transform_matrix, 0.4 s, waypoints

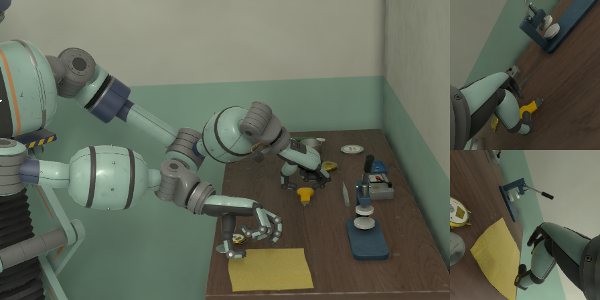R 708 219 44, 65 -12 -75, 53 78 33, 29, tips 16 17 107, 16 78 108, 6 43 74, -10 40 66. L 554 515 27, -22 22 -95, -71 -70 1, 19, tips 17 -23 106, 17 -70 108, 7 -44 74, -10 -40 66. Camera 1538 -554 680, -71 61 -35, 66 75 -6
right matrix: -0.544 0.535 0.646 0.708 0.617 0.777 -0.123 0.219 -0.568 0.332 -0.753 0.044; gripper: 0.029; thumb: 0.016 0.017 0.107; index: 0.016 0.078 0.108; middle: 0.006 0.043 0.074; ring: -0.010 0.040 0.066
left matrix: 0.662 -0.715 -0.225 0.554 -0.679 -0.699 0.223 0.515 -0.316 0.005 -0.949 0.027; gripper: 0.019; thumb: 0.017 -0.023 0.106; index: 0.017 -0.070 0.108; middle: 0.007 -0.044 0.074; ring: -0.010 -0.040 0.066

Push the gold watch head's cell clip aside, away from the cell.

right middle: 0.006 0.044 0.074; ring: -0.010 0.040 0.065
left matrix: 0.494 -0.851 -0.178 0.557 -0.822 -0.524 0.221 0.485 -0.281 0.037 -0.959 0.034; gripper: 0.009; thumb: 0.018 -0.028 0.106; index: 0.018 -0.062 0.108; ring: -0.010 -0.040 0.065
